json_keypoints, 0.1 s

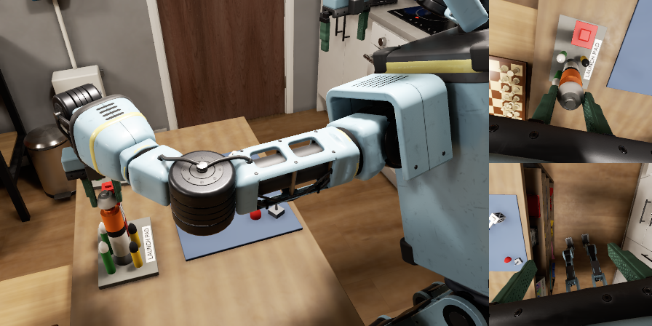R 432 2 344, 0 0 -100, 0 -100 0, 110. L 366 681 196, -1 2 -100, -27 -96 -1, 39. Base. Camera -395 772 768, 71 -39 -58, -52 -85 -6
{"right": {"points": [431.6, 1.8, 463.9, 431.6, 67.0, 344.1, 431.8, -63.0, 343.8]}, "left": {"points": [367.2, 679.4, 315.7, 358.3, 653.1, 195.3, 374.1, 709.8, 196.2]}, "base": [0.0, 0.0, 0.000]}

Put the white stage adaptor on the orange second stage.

{"right": {"points": [431.5, 2.1, 463.5, 431.6, 67.3, 343.6, 431.7, -62.7, 343.4]}, "left": {"points": [367.8, 679.6, 307.6, 360.3, 657.9, 187.3, 373.5, 705.4, 188.0]}, "base": [0.0, 0.1, 0.000]}
